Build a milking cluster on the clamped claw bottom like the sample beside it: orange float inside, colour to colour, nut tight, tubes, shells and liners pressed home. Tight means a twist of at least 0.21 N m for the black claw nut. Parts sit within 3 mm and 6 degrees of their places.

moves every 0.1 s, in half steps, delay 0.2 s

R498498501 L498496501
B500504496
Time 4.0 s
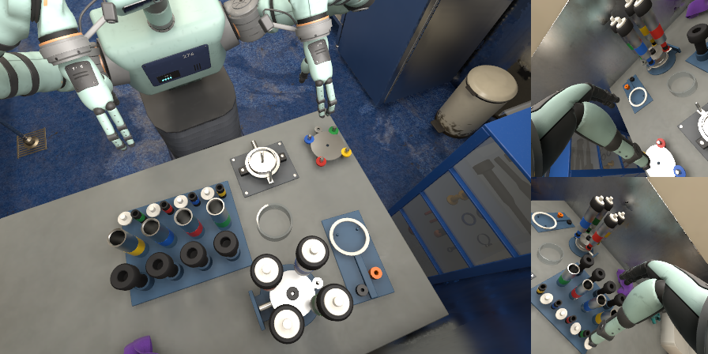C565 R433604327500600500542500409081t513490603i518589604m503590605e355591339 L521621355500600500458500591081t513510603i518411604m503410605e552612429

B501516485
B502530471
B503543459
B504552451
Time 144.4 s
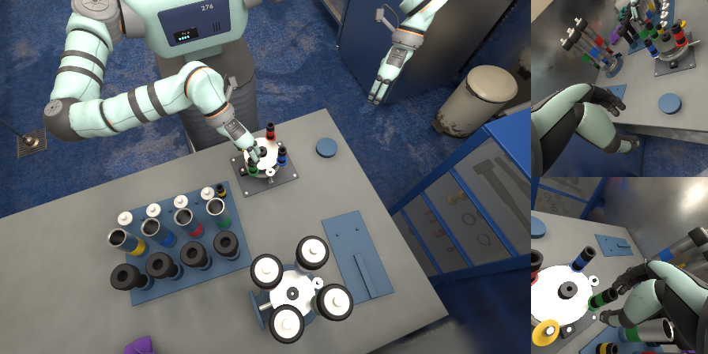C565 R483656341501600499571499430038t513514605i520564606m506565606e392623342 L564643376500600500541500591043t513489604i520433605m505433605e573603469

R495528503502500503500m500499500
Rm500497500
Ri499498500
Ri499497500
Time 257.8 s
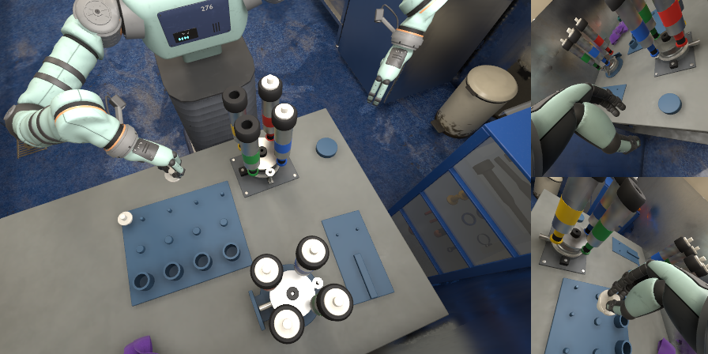C565 R447637323499600500597501475006t513531604i521547606m505551605e365631347 L564643376500600500541500591043t513489604i520433605m505433605e573603469

R569426528i498494498m500494498
R571426527
R572428526t502512496e582452492
R573432527
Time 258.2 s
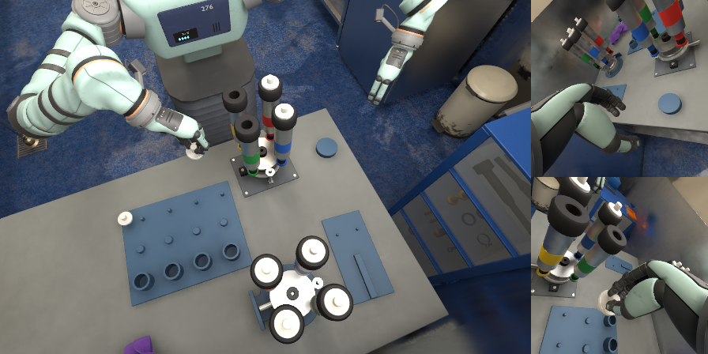C565 R463621328499600500597501475006t513531604i520547605m506551605e381617343 L564643376500600500541500591043t513489604i520433605m505433605e573603469

R575438529m499494497
R569450528
R560464524
R541488517
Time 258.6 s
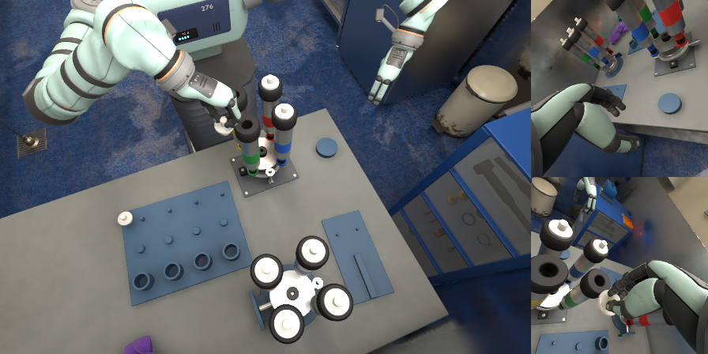C565 R480608334499600500597501475006t513531604i520547606m505551605e398606344 L565643376500600500541500591043t513489604i520433605m505433605e573603469

R522510510
hold
R498502501
hold
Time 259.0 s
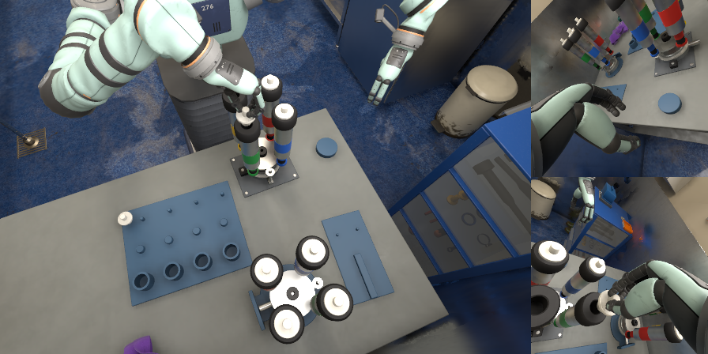C565 R487609337499600500597501475006t513531604i520547606m505550605e403605345 L565643376500600500541500591043t513489604i520433605m505433605e573603469

hold
hold
hold
R494496501
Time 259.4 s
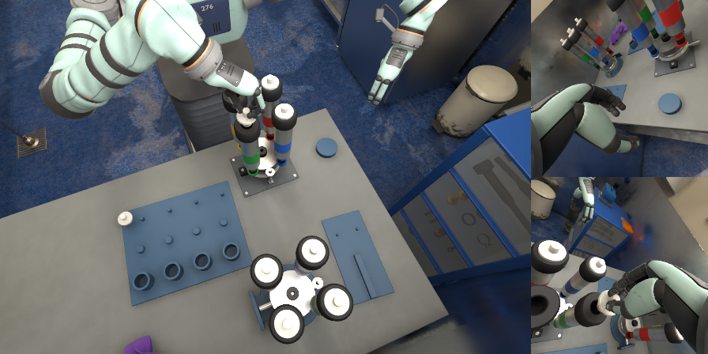C565 R487609337500600500597500475006t513531604i520547606m505550605e403605345 L565643376500600500541500591043t513489604i520433605m505433605e573603469

hold
hold
R497498502
hold
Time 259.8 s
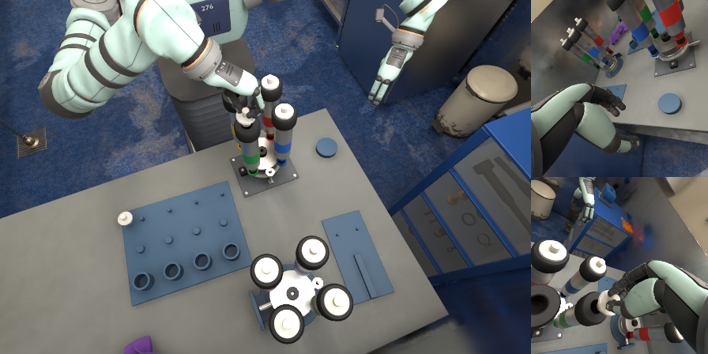C565 R487609337500600500597500475006t513531604i520547606m505550605e403605345 L565643376500600500541500591043t513489604i520433605m505433605e573603469

hold
R495500503502500496500
R493504504505500492500
R494516501
R497526502
R497528502
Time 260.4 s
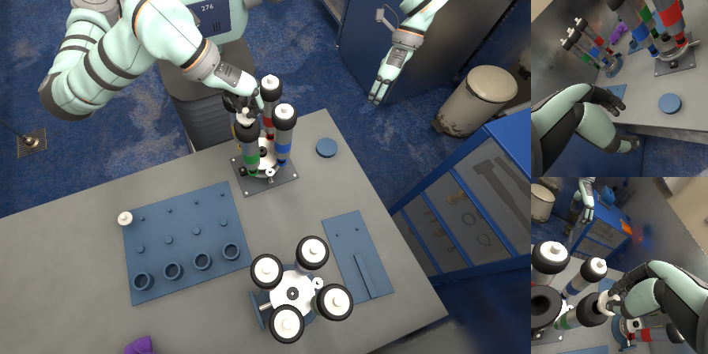C565 R486611337503600502597497475006t513531604i520547606m505550605e401608344 L564643376500600500541500591043t513489604i520433605m505433605e573603469

R497524502
R497512502
R497502502t500512496
hold
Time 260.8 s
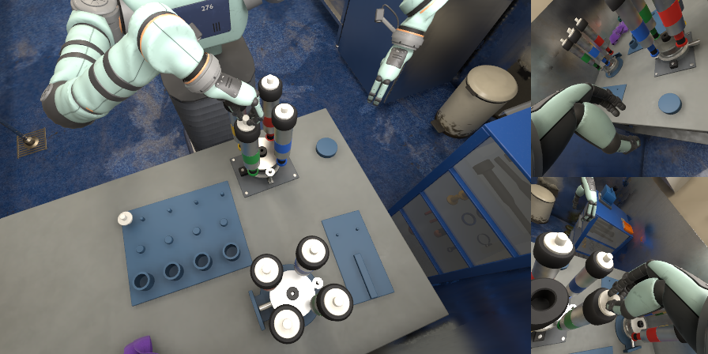C565 R486616337503600502597497475005t513531604i520547606m505550605e400612343 L565643376500600500541500591043t513489604i520433605m505433605e573603469

hold
R497498499t501509497i499495498m500496498
R497496499t500503499i500498499m500499499
Rt500499500i500501500m500501500
R497494502t500499500i500502500m500501500
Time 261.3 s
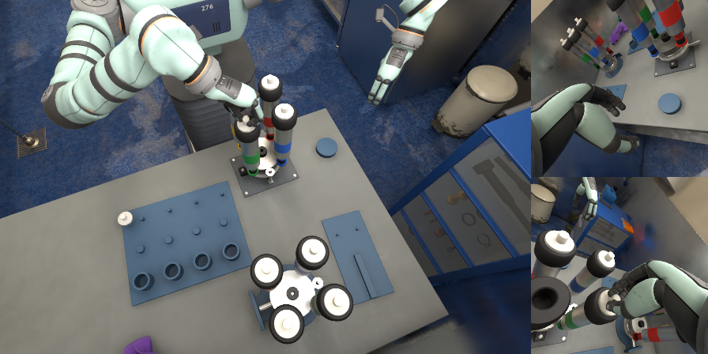C565 R486616337503600502597498475006t513531604i520547605m505551605e400612343 L565643376500600500541500591043t513489604i520433605m505433605e573603469

R495476503t500498500i500502500m500502500
R490460499t500498500i500503500m500502500
R475464494t500494500i500507500m500506500e494488501
R455480488t500490500i499511500m500510500e475502497
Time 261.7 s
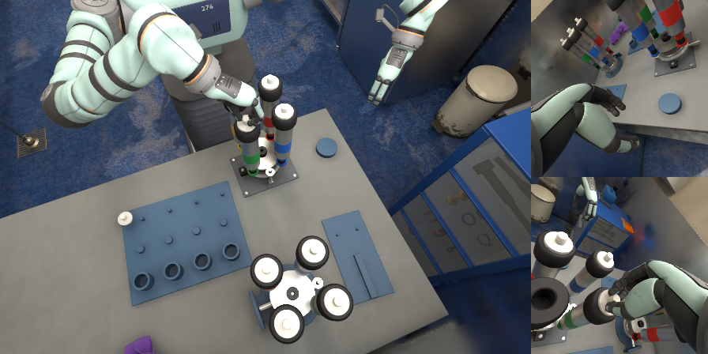C565 R486612337503600502597498475011t512528605i521550605m505553605e400609344 L565643376500600500541500591043t513489604i520433605m505433605e573603469

R431502479m500507501e449516494
R412520472m500503501e429530495
R406532469498500501500i500502500e422536499
R404540470e420540505
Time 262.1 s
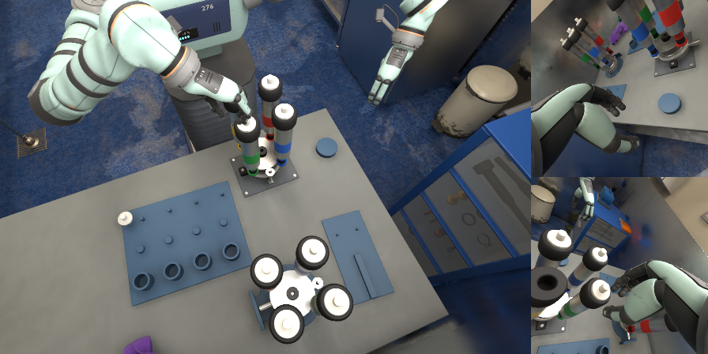C565 R475611333503600502597497475029t512520605i520560605m505561605e389612343 L565643376500600500541500591043t513489604i520433605m505433605e573603469

R407544471e424544510
R409548471501500502500
R409552471
R412552472499500503500
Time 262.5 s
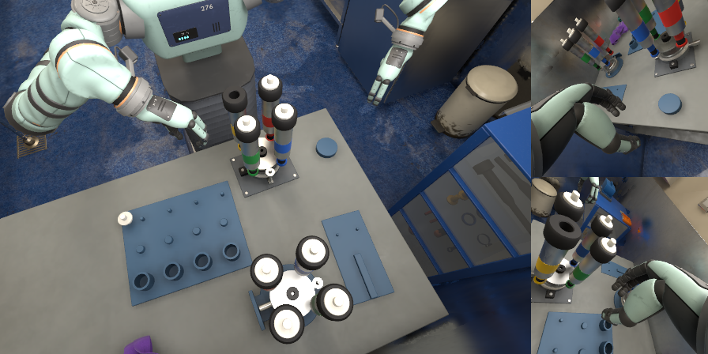C565 R455621326503600501597497475030t512518605i520561605m505561606e371621345 L564643376500600500541500591043t513489604i520433605m505433605e573603469

R415554473
R415558473e443544530
R416560474e449544532
R419562475499500503500e453540534
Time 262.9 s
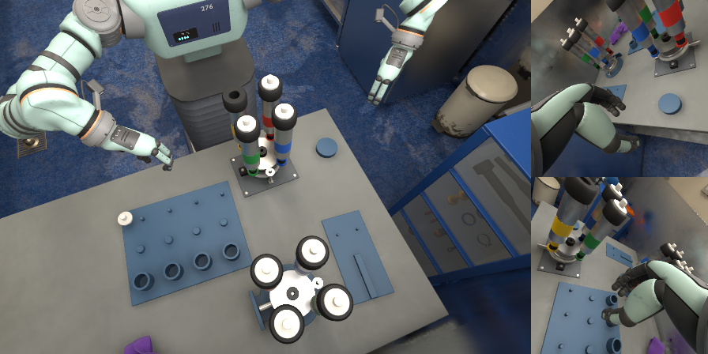C565 R433635318502600501597498475030t512518605i520561605m505561606e355631351 L564643376500600500541500591043t513489604i520433605m505433605e573603469

R420564474e458538535
R421566476499500503500e466540535
R427572477
R434576480
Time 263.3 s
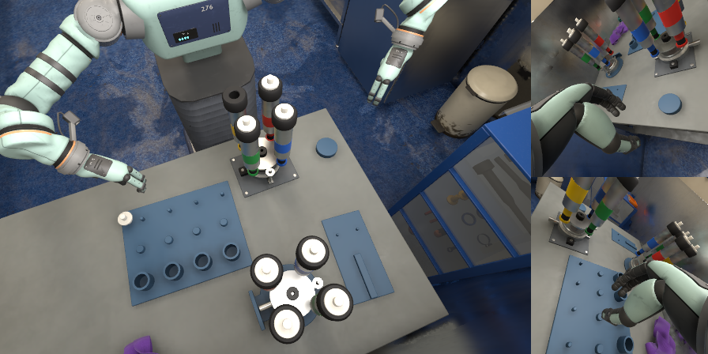C565 R416650312501600500597499475030t512518605i520561605m505561606e345640360 L564643376500600500541500591043t513489604i520433605m505433605e573603469

R442580482
R451582486499500503500
R471570492
R487550498
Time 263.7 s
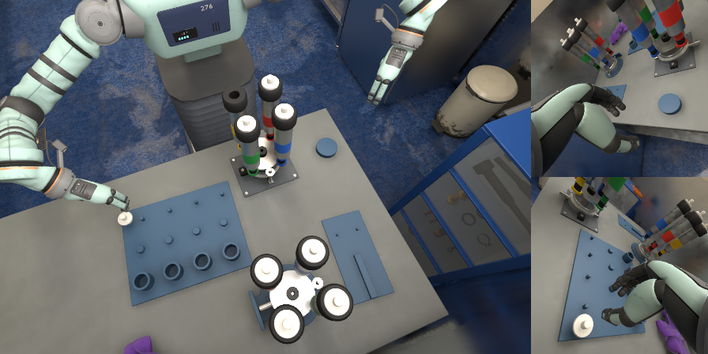C565 R404666308501600500597499475030t512518605i520561605m505561606e340649367 L564643376500600500541500591043t513489604i520433605m505433605e573603469

R497524502
R499506503
hold
hold
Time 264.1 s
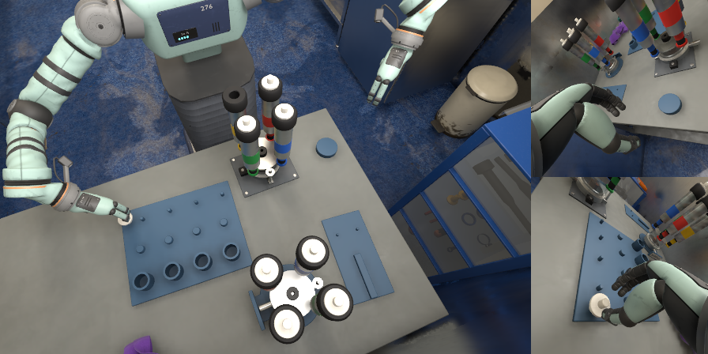C565 R401675307500600500597500475030t512518605i520561605m505561606e340653369 L564643376500600500541500591043t513489604i520433605m505433605e573603469

hold
hold
R501496502
hold
R501496502
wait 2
